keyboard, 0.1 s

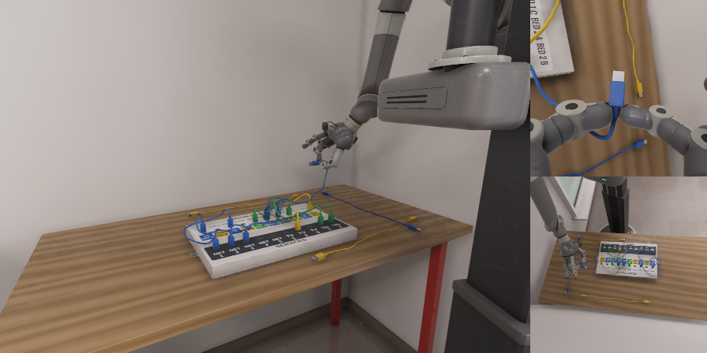R 204 209 1112, -53 78 33, -19 -49 85, 7, tips 0 -18 158, 30 94 176, 0 12 161, -30 102 174. Base. Camera 404, 0 23 97, 100 1 0

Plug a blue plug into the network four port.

> a16 r2 s8 i2 q4 l1 x7
